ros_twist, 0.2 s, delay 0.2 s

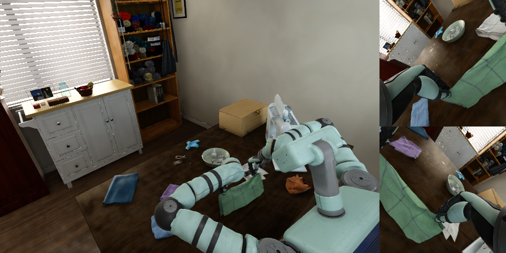R 506 -106 137, -10 -1 -99, 99 5 -10, 0, tips 13 35 106, 19 44 106, 3 43 106. L 509 92 138, -10 0 -100, -99 5 10, 0, tips 12 -31 106, 16 -42 105, 3 -41 106. Base. Camera -24 540 845, 76 -44 -47, -54 -84 -8

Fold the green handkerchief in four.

right_twist: {linear: {x: 0.084, y: -0.001, z: -0.079}, angular: {x: 0.00, y: 0.00, z: 0.00}}
right_gripper: {position: 0.000}
right_thumb: {thumb_x: 0.000, thumb_y: 0.000, thumb_z: 0.000}
right_index: {index_x: 0.000, index_y: 0.000, index_z: 0.000}
right_middle: {middle_x: 0.000, middle_y: 0.000, middle_z: 0.000}
left_twist: {linear: {x: 0.086, y: 0.000, z: -0.076}, angular: {x: 0.00, y: 0.00, z: 0.00}}
left_gripper: {position: 0.000}
left_thumb: {thumb_x: 0.000, thumb_y: 0.000, thumb_z: 0.000}
left_index: {index_x: 0.000, index_y: 0.000, index_z: 0.000}
left_middle: {middle_x: 0.000, middle_y: 0.000, middle_z: 0.000}
cmd_vel: {linear: {x: 0.000, y: 0.000}, angular: {z: 0.00}}
